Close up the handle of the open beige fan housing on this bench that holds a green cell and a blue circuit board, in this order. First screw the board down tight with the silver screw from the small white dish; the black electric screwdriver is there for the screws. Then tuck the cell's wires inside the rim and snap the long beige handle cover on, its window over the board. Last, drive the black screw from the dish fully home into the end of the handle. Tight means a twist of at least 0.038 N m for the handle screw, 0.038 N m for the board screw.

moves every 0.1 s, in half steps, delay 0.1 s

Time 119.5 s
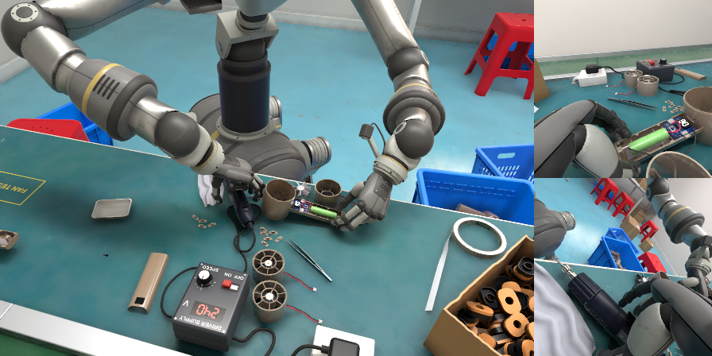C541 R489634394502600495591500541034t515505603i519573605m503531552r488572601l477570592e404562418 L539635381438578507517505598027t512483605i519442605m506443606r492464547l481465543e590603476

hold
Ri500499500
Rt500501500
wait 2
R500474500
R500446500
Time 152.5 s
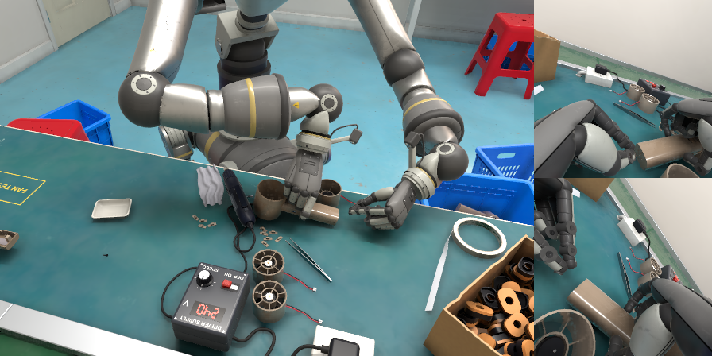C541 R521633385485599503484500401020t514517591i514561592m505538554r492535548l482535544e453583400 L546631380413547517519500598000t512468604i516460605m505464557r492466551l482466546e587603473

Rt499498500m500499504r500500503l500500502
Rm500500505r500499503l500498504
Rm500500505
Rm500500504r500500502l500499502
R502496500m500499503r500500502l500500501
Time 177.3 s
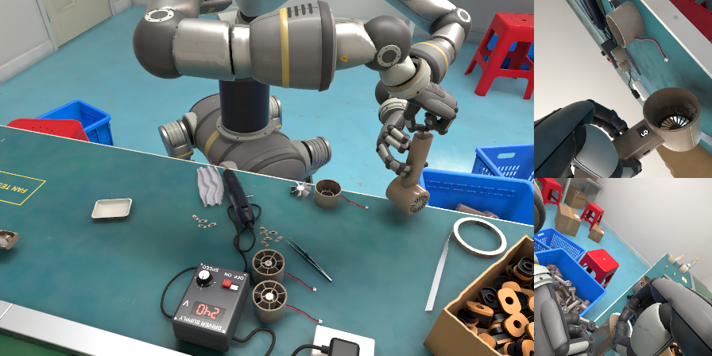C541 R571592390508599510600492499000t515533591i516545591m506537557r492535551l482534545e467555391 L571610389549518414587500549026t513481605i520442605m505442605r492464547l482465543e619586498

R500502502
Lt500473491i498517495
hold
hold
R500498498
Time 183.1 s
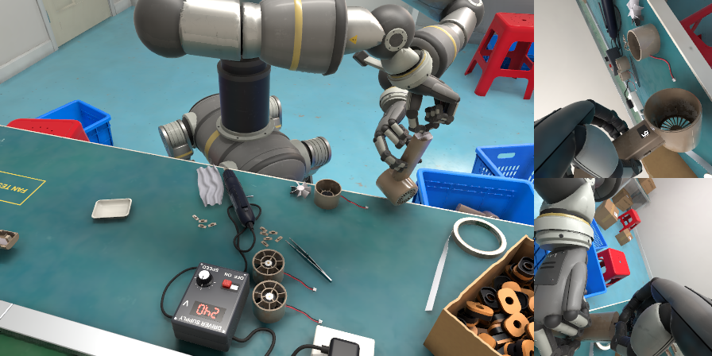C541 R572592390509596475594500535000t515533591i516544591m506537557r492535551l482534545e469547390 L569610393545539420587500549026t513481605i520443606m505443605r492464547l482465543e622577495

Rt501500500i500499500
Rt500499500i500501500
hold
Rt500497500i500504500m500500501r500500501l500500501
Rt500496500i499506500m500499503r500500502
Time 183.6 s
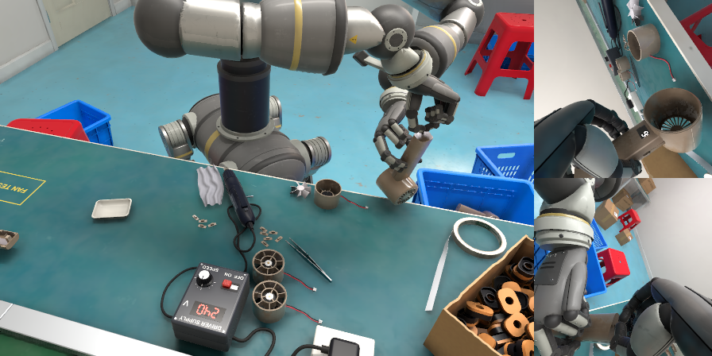C541 R572592390509596475594500535000t515531591i516546591m506537557r492535551l482534546e469547390 L569610393545539420587500549026t512481605i520443605m505442606r492464547l482465543e622577495

Rm500500504r500500503l500500502
Rm499500504r500500502
Rr500500502
Rl500500501
Rl500500501
Rr500500501l500500501
hold
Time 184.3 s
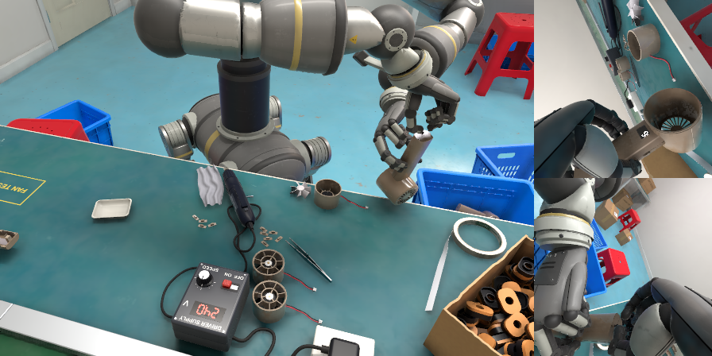C541 R572592390509596475594500535003t515528591i515551591m505536562r492534555l481534549e469547390 L569610393545539420587500549026t512481605i520443605m505442606r492464547l482465543e622577495

Rr500499501
Rl501499502
R500494498t500496500i500504500
R501480496t499493500i499507500
R492464492t499490501i499510500m500500501
R472456489502500502500t499490501i499511500
R443462489505502503500t499490500i499511500
R417476495508502502500t499491500i499509500
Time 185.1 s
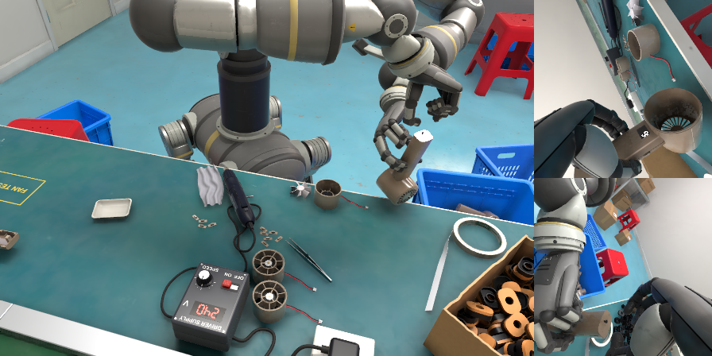C541 R569586388509597475594500534018t514519591i514561592m505536562r492534556l482533550e466544390 L569610393545539420587500549026t512481605i520443605m505442606r492464547l482465543e622577495

R402490498510502502500i499505500e408496508 L487500493498500498500
R397496501509502504500t499496500e405496513 L467502484493502496500e485514474
R399506503509502504500e405504519 L454502477491504496500
R400520506509500504500e408514524 L450504474491504496500
R402532508509500504500e411516529 L449500472489504495500
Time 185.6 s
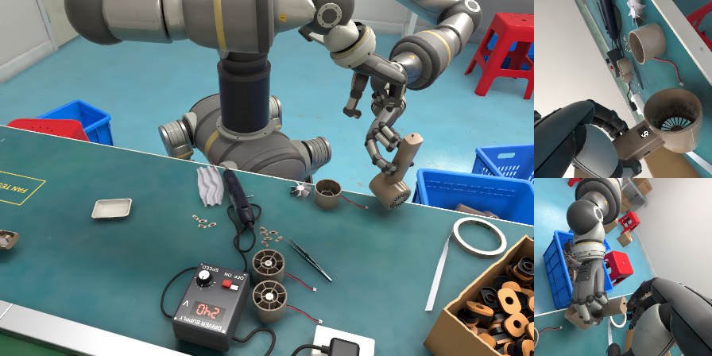C541 R542584388506598483595500532031t512509591i513569592m505536563r492534556l482533550e438545394 L562610389545534417588500548026t512481605i520443605m505442606r492464547l482465543e618580489

R406542509509502504500e416518534 L449502472489504495500
R408544510509502504500e419518539 L449502474489506495500
R407544512510502502500e422514544 L449502474489506495500
R407544512510502502500 L449504474491504496500t504472490
R408544510509502504500 L449504472491504496500
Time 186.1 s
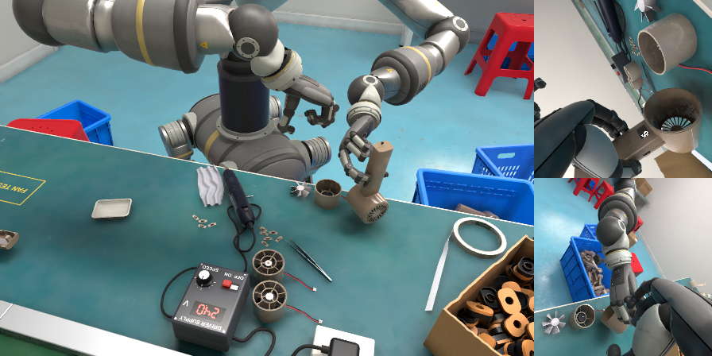C541 R519593391503600491595500531031t512509591i513569592m505536563r492534556l482533550e420548403 L550610382542525413590501544026t512481605i520443605m505442606r492464547l482465543e610586481

R408544510509502504500 L449504474492504498500
R407544512507500504500 L450510476494502499500
R418554508507500504500 L458510478
R437572506 L469508483498502500500
R462582504504502501500 L480506489
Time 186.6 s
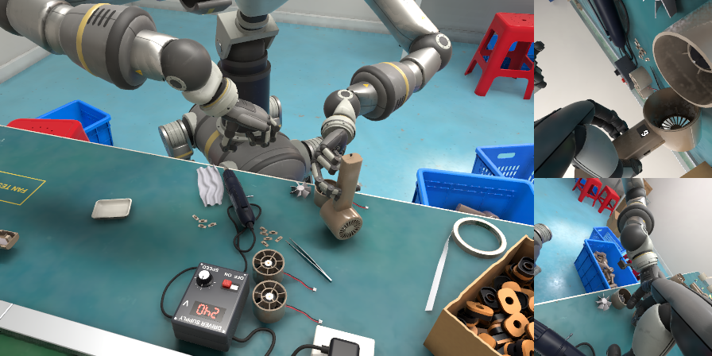C541 R493608394500600499595500530031t512509591i513569592m505536563r492534556l482533550e402551418 L536612375541519411591502542026t513481605i520442606m505442606r492464547l482465543e598593473

R485578501
R498558500
R500528500
hold
hold
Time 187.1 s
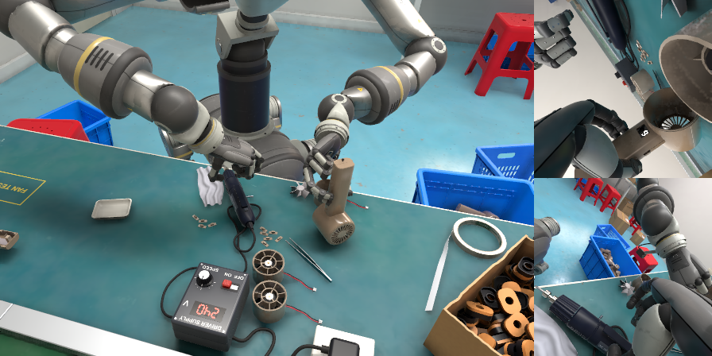C541 R489622394500600500596500529031t512509591i513569592m505536563r492534556l482533550e403553418 L534613374540519410591502541026t513481605i520442606m505442606r492464547l482465543e597594472

L500500500
Rt502505501i501499501m500500498r500500502l500500501
hold
Rl500500501
Rt502503501i501499501m500500498r499500502l500500501
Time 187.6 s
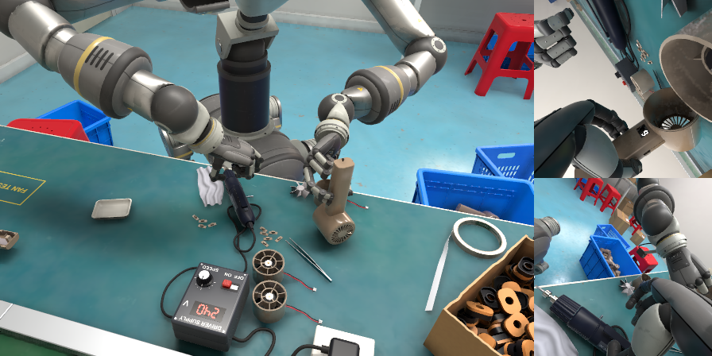C541 R489622394500600500596500529026t514514592i514568593m505536560r492533558l482533552e402553418 L534613374540519410591502541026t513481605i520442606m505442606r492464547l482465543e597594472

Rt501503501i501499501l500500501
Rt501502501l500500501
Rt501501501i501499501m500500498r500500502l500500501
Ri501499501r500500502l500500501
Ri501499501l500500501
Rt501501501i501499501m500499499r500500502l500500501
Ri501499501l500500501 Lt502472491m500513495
Ri501499501m500499499r500500502l500500502
Ri501499501m500500499
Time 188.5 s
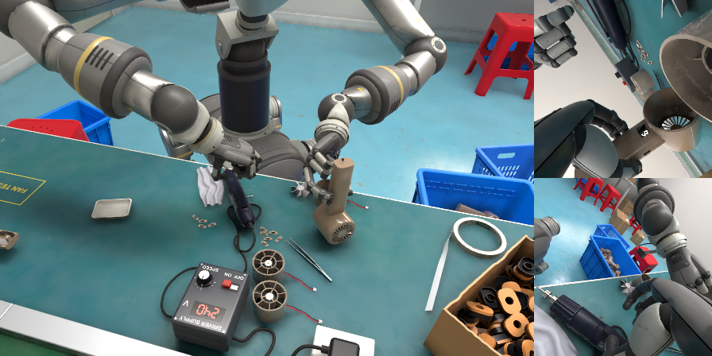C541 R489622394500600500596500529022t517516595i516566595m505535557r491533562l482533554e402553418 L534613374540519410591502541026t513481605i520442606m506442606r492464547l482465543e597594472

R500502500496498499500t498505501i501494503m500498497r499503508l499502507
R500506500490496498500
R500506500489496495500t498504501i500494502r500504508l499503507
Rt499501501i500496502r500505508l499504506
R502500500498500500500i500498502r500505507l500504506
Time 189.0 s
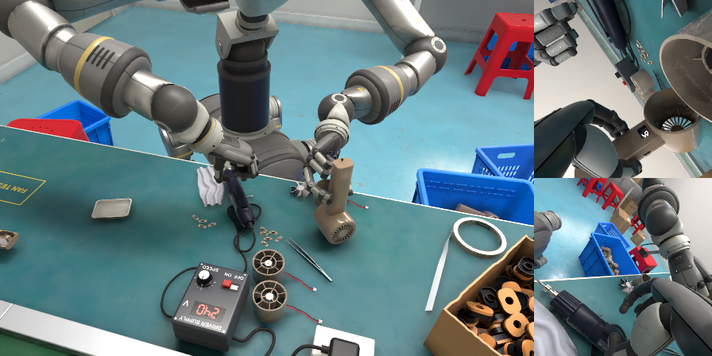C541 R489623394502600494595500532013t515521596i517559599m505534554r490537572l480536563e402553419 L534613374540519410591502541026t513481605i520443606m506442605r492464547l482465543e597594472

R502500500t500499501i501500502r500506507l500505506
Rt500499502i500502502r500507507l500505506
Rt500498502i500502502r501494500l502496500
Rt500498503i500503502r500503505l500501504
Rt499497503i500504502r500508506l500504504
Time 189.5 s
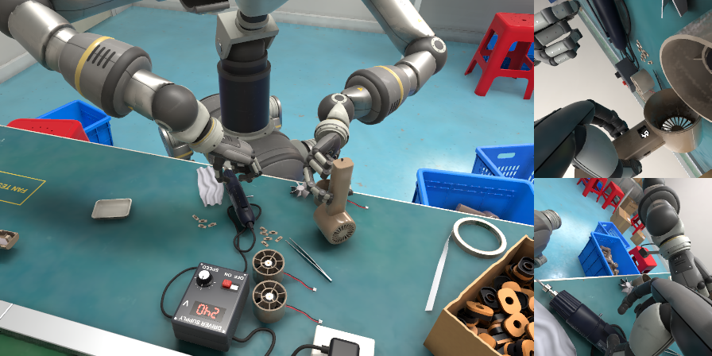C541 R490623394502600494595500531016t514519599i517561602m505534554r490540580l481538570e402553419 L534613374540519410591502541026t513481605i520443606m506442605r492464547l482465543e597594472

Rt499496504i500504502r500508507l499506506
Rt499495504i500504502r500509506l500505504
Rt499495503i500504501r500508505l500503504
Rt499496502i500504501r500508505l500503503
Rr500505504l500502503
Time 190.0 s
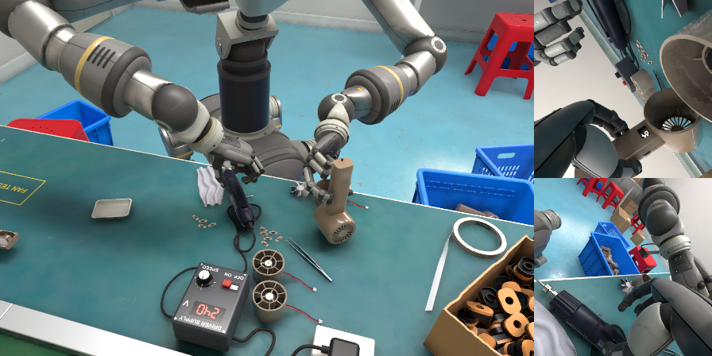C541 R490623394502600494595500531025t513513604i518567605m505534554r490554590l480545577e402553419 L534613374540519410591502541026t513481605i520443606m506442605r492464547l482465543e597594472

Rr500504503l500502503
Rr500503503l500502503
Rr500503503l500502503
Rr500503503l500502503
Rr500503503l500502503
R500504500r500503503l500503502
R498512500r499504502l500503502
R498518500r499504502l500503502 Lt504472490
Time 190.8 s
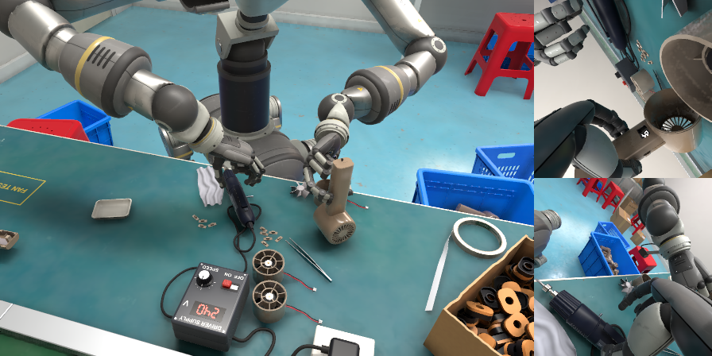C541 R490624394502600494595500531028t512511604i518569605m505534554r490563599l480551584e402553418 L534613374540519410591502541026t513481605i520443606m506442605r492464547l482465543e597594472

R500520500r500504502
R500520502r500503502l500502502
R500518502r500503502l500503502
R500516500r500503501
R500516498r500502501l500503502
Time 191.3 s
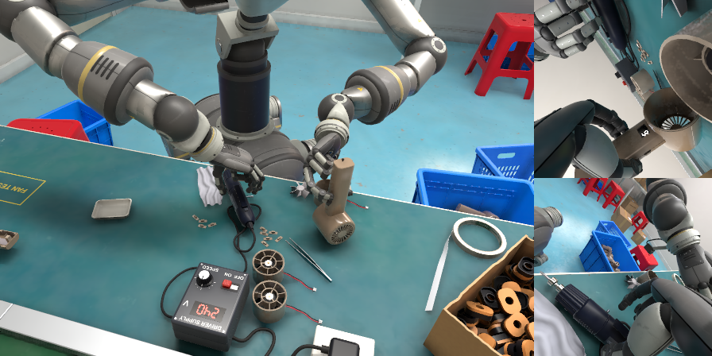C541 R489629394502600494595500531028t512511604i518569605m505534554r490569601l480555587e403554418 L534613374540519410591502541026t514481605i520442606m506442605r492464547l482465543e597594472

R500516500l500503502
R500516500l499503502
R500514500l499504501
R500510500l499504501
R500508500l500504501e503494497
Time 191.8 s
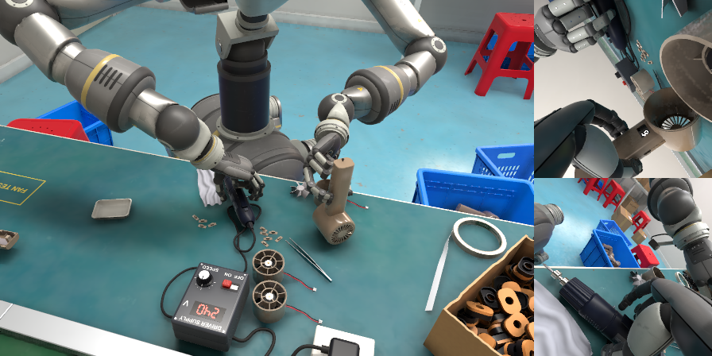C541 R490633394502600494595500532028t512511604i518569605m505534554r490571602l479560590e404556417 L534613374540519410591502541026t514481605i520442606m506442605r492464547l482465543e597594472

Rl500503501
R500502500498500500500l500503501
Rl499504501
Rl499504500
Rm499501499l499504500
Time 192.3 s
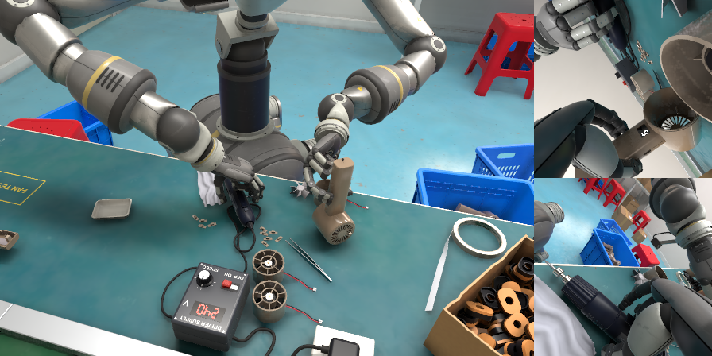C541 R489634394502600493595500531028t512511604i518569605m505533554r490571602l478566592e404555416 L534613374540519410591502541026t514481605i520442606m506442605r492464547l482465543e597593473

Rl499504500
Rm499501499
Rt500514500i500491500r500489500l499490501
Rt500520499i502494501m500499501r498493502l499488501
Rt501524496i501488499m501498502r499486498 Lt502472491
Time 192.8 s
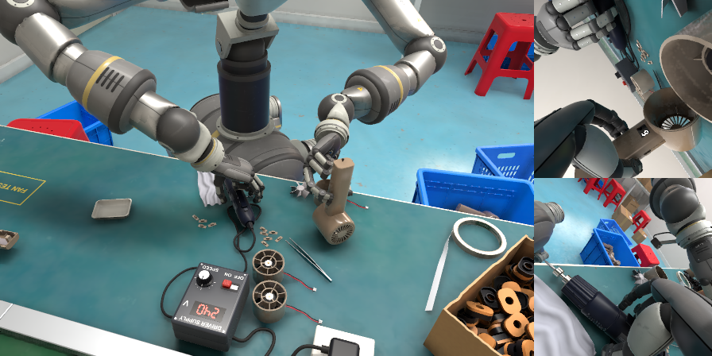C541 R489634394502600493595500531025t512513605i518568605m504535553r490569602l477569592e404555416 L534613374540519410591502541026t514481605i520442606m506442605r492464547l482465543e597593473

Rt502526493i500488498r500487497l501494499
Rt502529489i499486497m501499501r501487496l501495499
Rt501529489i500486497m501500500r501487496l501494499
Rt499530488m501501499r501487496l501493498
Rt498530488m500502499l502493498
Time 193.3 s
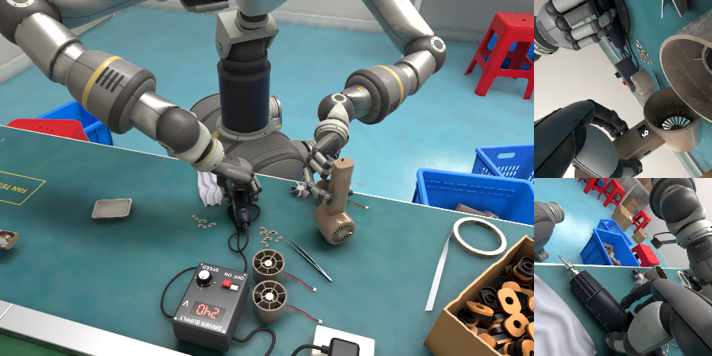C541 R489634394502600493595500531011t514524605i519563606m505533554r488559602l476556592e404555416 L534613374540519410591502541026t513482605i520443606m506443605r492464547l482465543e597593472

Rt497530488m499503499l502494498
hold
hold
R500488500t501530488m500498501l500503501 L500502500
R500470500t500530488 L500504500
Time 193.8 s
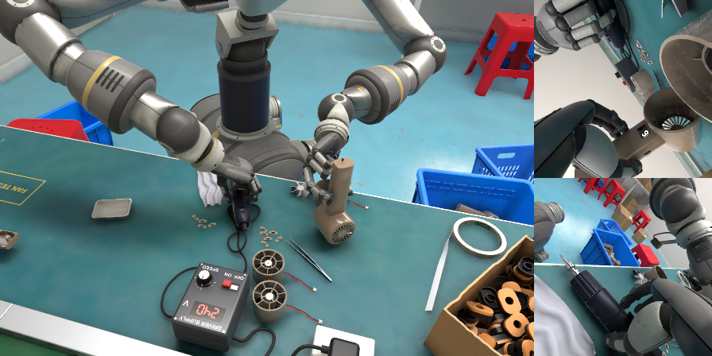C541 R489634394502600493595500532013t514524605i519563606m505536553r487558602l477553591e404555416 L534613374540519410591502541026t513482605i520443606m506443605r492464547l482465543e597593473

R503442497497500497500t499530488l501503501 L500504500
R503420497493496494500t497530488l501502501 L500504500
R507418489484490488500t496530488m500499500 L500504502
R508430483477486483500t495530488l500499500 L500504502
R511440480474484480500 L500504500
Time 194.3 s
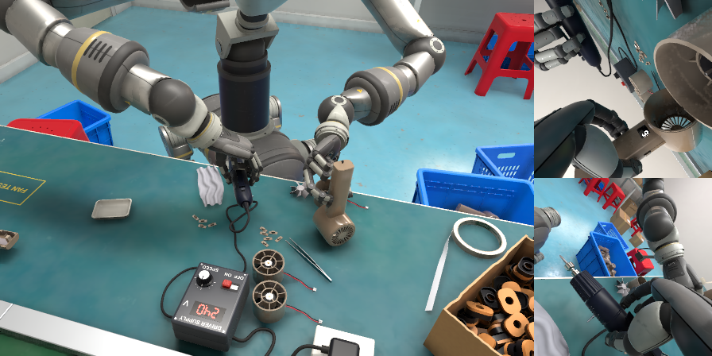C541 R491617392509599485593497536012t514524605i519563606m505534554r487558602l478557592e399551421 L534614374540518410591502541026t513482605i520443606m506443605r492464547l482465543e597594473

R511444480472484479500 L500504500
R510444482470482479500
R511444480470482479500 L500502500
R509446479472484479500
R511446480472484479500
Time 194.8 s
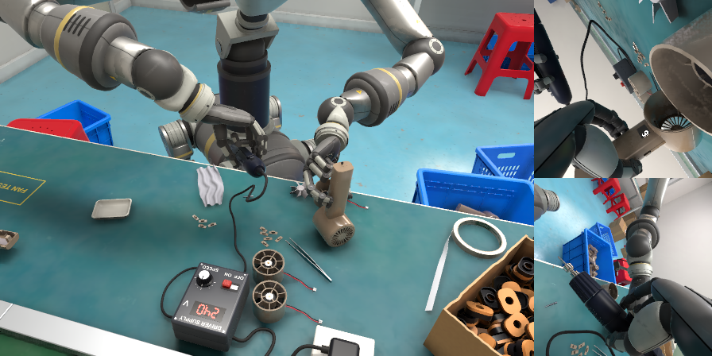C541 R494603387529589465586492550012t513524606i519563606m505533554r487558602l477557592e396548425 L534615374540518410591502541026t513482605i520443606m506443605r492464547l482465543e596594473

R511446480472482479500
R511446478472482477500
R509448477472484477500
R511448480470484479500
R520450484470482479500
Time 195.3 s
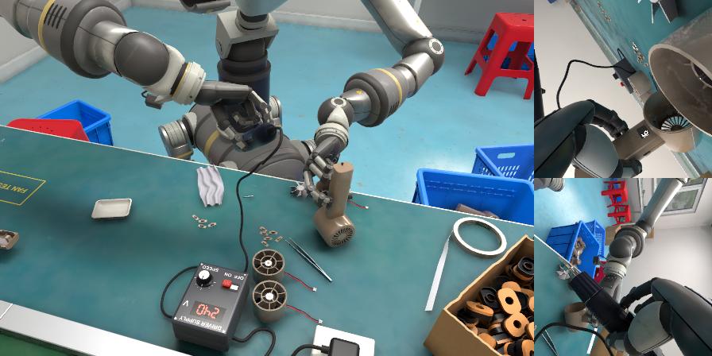C541 R498587380553568450574491567012t513524606i519563606m505533554r487558602l477557592e395547428 L534615374540518410591502541026t513482605i520443606m506442605r492464547l482465543e596595473

R530454484470482479500
R540460487472482479500
R545464492472482479500
R546464494470484479500
R549464493470484479500
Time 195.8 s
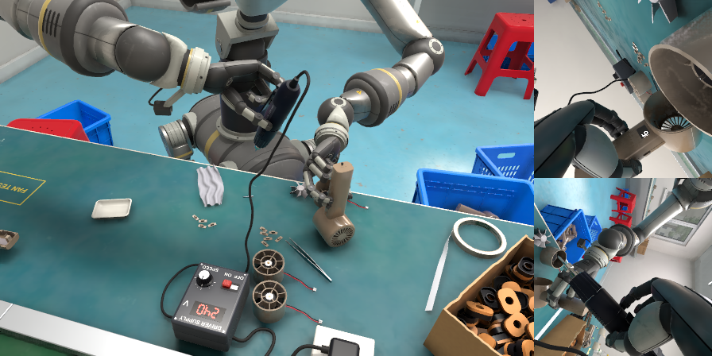C541 R507576377571545446562496578012t513524606i519563606m505533554r487558602l477557592e397548424 L534615374540519410591502541026t513481605i520443606m506442605r492464547l482465543e596595473

R549464491470482479500
R549464491472482479500
R547464492472484479500
R549464493472484479500e536534467
R550474495473484482500e540554468
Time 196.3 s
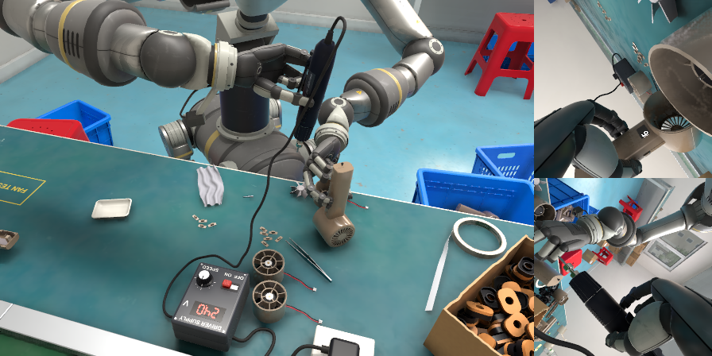C541 R520566375585515450549507587012t513524606i519563606m505533554r487558602l477557592e405551415 L534615374540519410591502541026t513481605i520443606m506442605r492464547l482465543e596595473

R550490497479488485500e543566473
R544506504486492489500e537558482
R535516510e527542490
R519512506
R507504504
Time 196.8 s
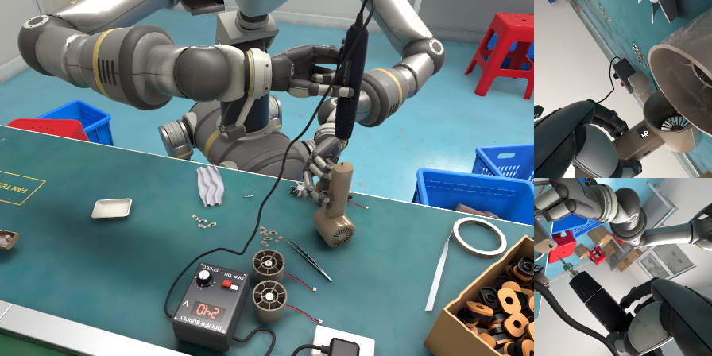C541 R532564375591497458542516589012t513524606i519563606m505533554r487558602l477557592e415565409 L534615374540519410591502541026t513481605i520443606m506442605r492464547l482465543e597595473

hold
hold
hold
hold
hold
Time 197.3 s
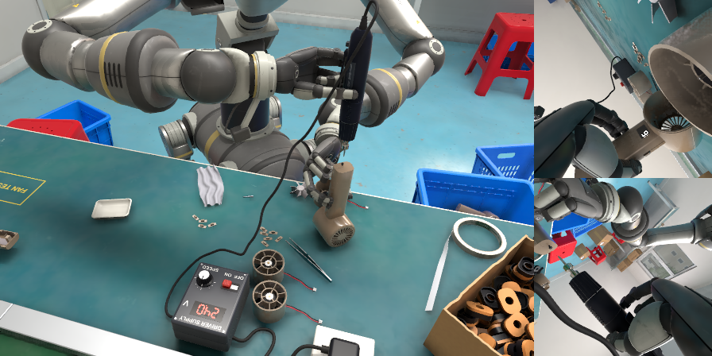C541 R533565376591497458542516589012t513524606i519563606m505533554r487558602l477557592e415566409 L534615374540519410591502541026t513481605i520443606m506442605r492464547l482465543e597595473

hold
hold
hold
R500504500
R500510498
R500512498e503518505 Lt504472490i498515495m499513494
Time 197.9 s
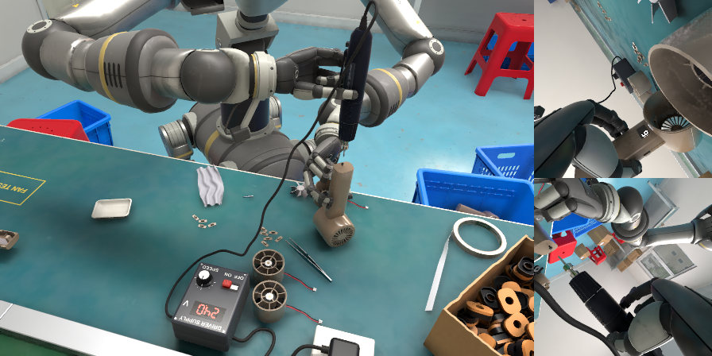C541 R533565376591497458542516589012t513524606i519563606m505533554r487558602l477557592e415566409 L534615374540519410591502541026t513481605i520443606m506442605r492464547l482465543e597595473

R500510500e503520505
R500506502e501514504
R500504500e502510502
hold
hold
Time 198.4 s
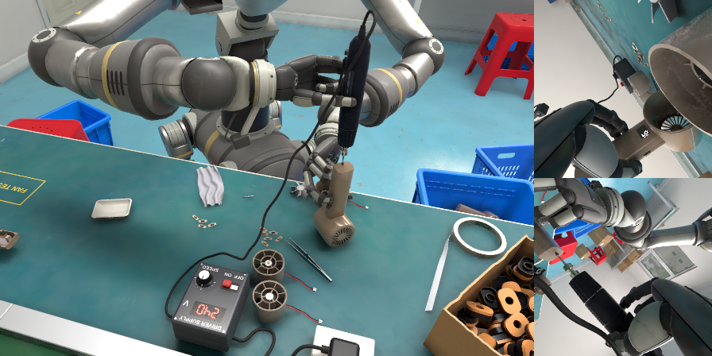C541 R533568375591497458542516589012t513524606i519563606m505533554r487558602l477557592e416570410 L534615374540519410591502541026t513482605i520443605m506443605r492464547l482465543e596595473

R500500500
hold
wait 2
R500498502
R502496502
Re502510502
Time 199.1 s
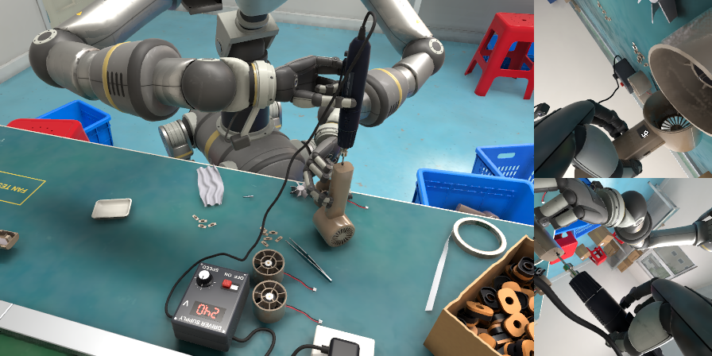C541 R533568376591497458542516589012t513524606i519563606m505533554r487558602l477557592e416570410 L534615374540519410591502541026t513482605i520443605m506443605r492464547l482465543e596594473

R500498502
R500502502e502514502
Re502512502
hold
hold
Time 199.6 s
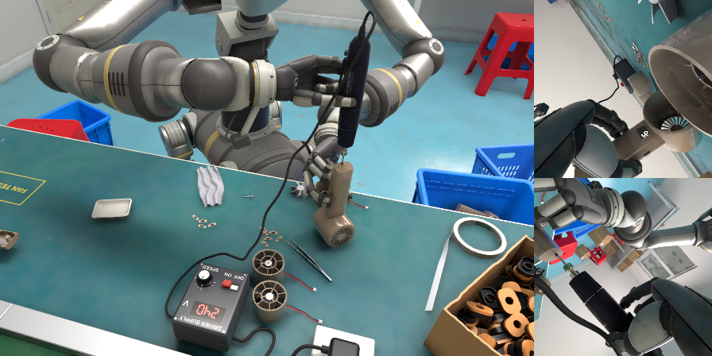C541 R533568376591497458542516589012t513524606i519563606m505533554r487558602l477557592e417573410 L534615374540519410591502541026t513482605i520443605m506443605r492464547l482465543e597595473

hold
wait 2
R500500500
R500502500
R500504500
R500504500
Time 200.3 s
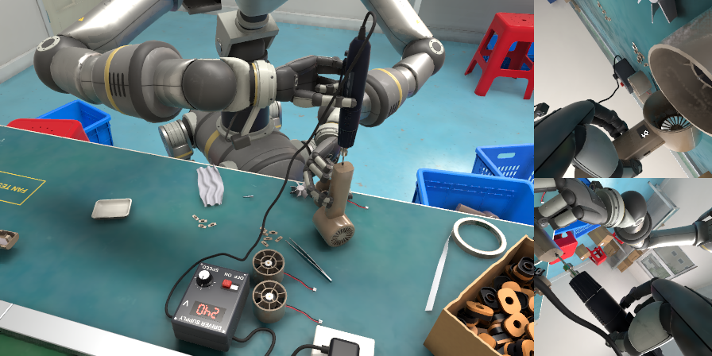C541 R533568376591497458542516589012t513524606i519563606m505533554r487558602l477557592e417573410 L534615374540519410591502541026t513482605i520443605m506443605r492464547l482465543e597595473

R500504500
R500504500
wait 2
Rt502529489m500499505l500497499
Rm500500507l500496499
Rt501529489m500501508
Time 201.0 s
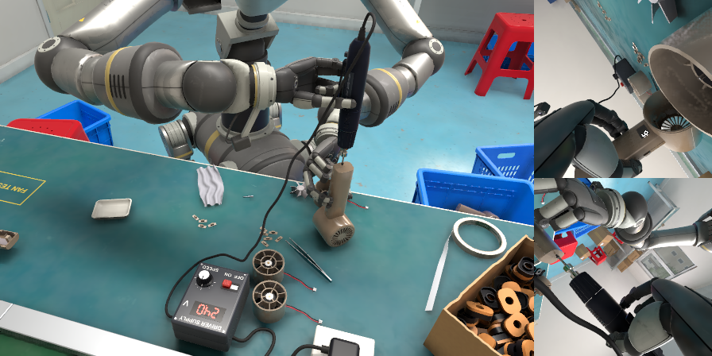C541 R533568376591497458542516589011t512524606i519563606m505533554r487558602l477557592e417573411 L534615374540519410591502541026t513482605i520443605m506443605r492464547l482465543e596595473

R500504500t499529489m500501508l500496499
Rt498530488m500500506
Rm501497502
hold
hold
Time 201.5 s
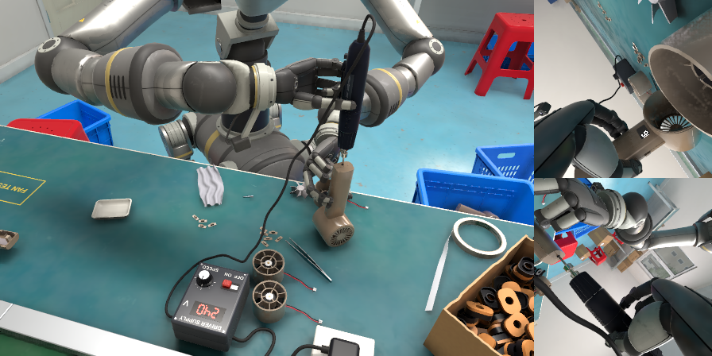C541 R533569376591497458542516589011t513523606i519562605m505531563r487557602l477554591e417574411 L534615374540519410591502541026t513482605i520443605m506443605r492464547l482465543e597595473

hold
Rt501530488m499501494l501502501
Rm498500492l502503501
Rt500530488m498499494
Rt498530488m499499498l502502501
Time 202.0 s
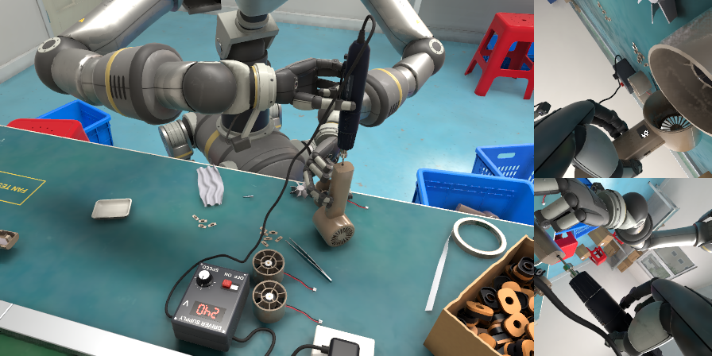C541 R533569376591497458542516589011t514523606i519562605m504531556r487557602l478556592e417573411 L534615374540519410591502541026t513482605i520443605m506443605r492464547l482465543e597595473

Rt497530488m500500499l500500501
Rt496530488m499501498l499499500
Rt495530488m499501497l498498499
hold
hold
R500488500
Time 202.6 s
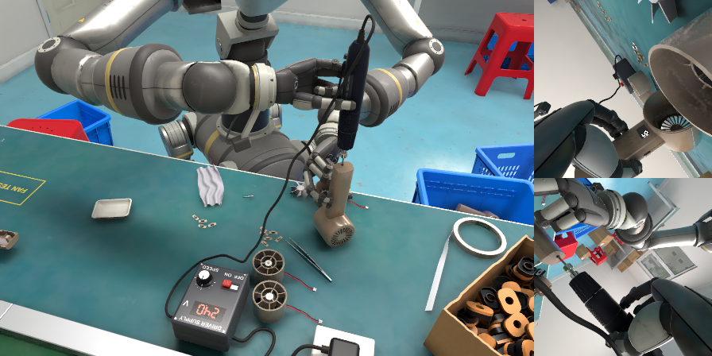C541 R533569376591497458542516589011t513523606i519562605m503531553r487558602l477556592e417573411 L534615374540519410591502541026t513482605i520443605m506443605r492464547l482465543e597595473

R496476499
R479466501505504503500e486490507
R458470505512508509500e469488520
R443492507519510515500e456480529
R439516509522512519500e449472535
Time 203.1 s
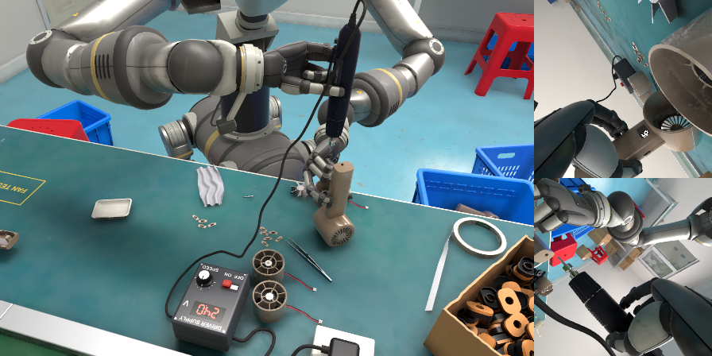C541 R527563376589504454545513588011t513523606i519562605m503531552r487558602l477556592e413571412 L534615374540519410591502541026t513482605i520443605m506443605r492464547l482465543e597595473

R436528512526514522500e448462539
R436530512526514522500e448444539
R438528512526514522500e451424536
R438528510528514521500
R438530510528514521500
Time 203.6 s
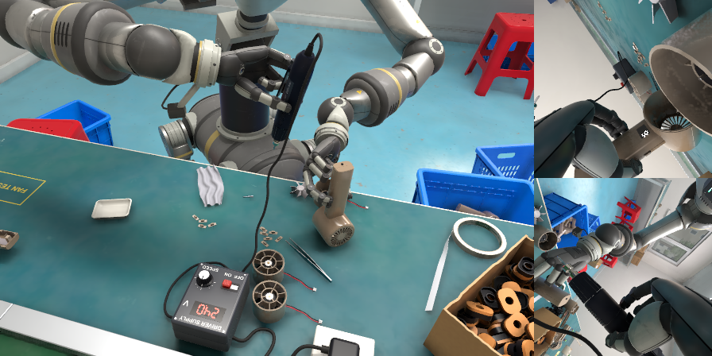C541 R510572379579533448555502584011t513523606i519562605m503531552r487558602l477556592e400558422 L534615374540518410591502541026t513482605i520443605m506443605r492464547l482465543e597595473

R436528510526514522500
R438528510526514522500t501529489l500498500e485420531
R442530509526514522500t500529489l501498500e485450531
R454536512526514522500t499529489l501497500e491472521
R471542512526514522500t497529489e501486504
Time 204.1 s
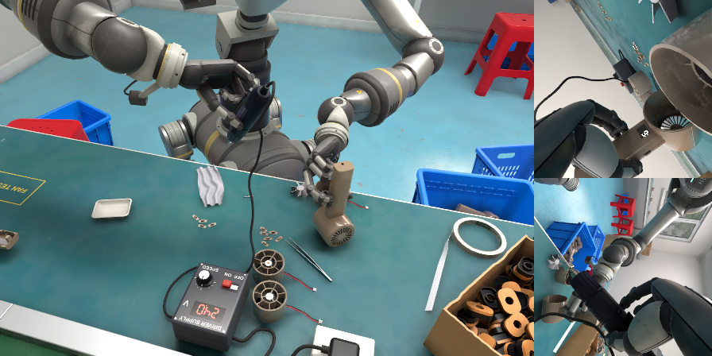C541 R493581382562560450566495575011t514523606i519562606m503531552r487557602l477555592e393537431 L534615374540518410591502541026t513482605i520443605m506443605r492464547l482465543e596594473

R487544513526514520500t495529488l500498499
R493546515526514520500t494530488 L500500502
R496548516528514523500 Lt503472491i499514496m498512496
R499548514528514523500
R498548516526514522500
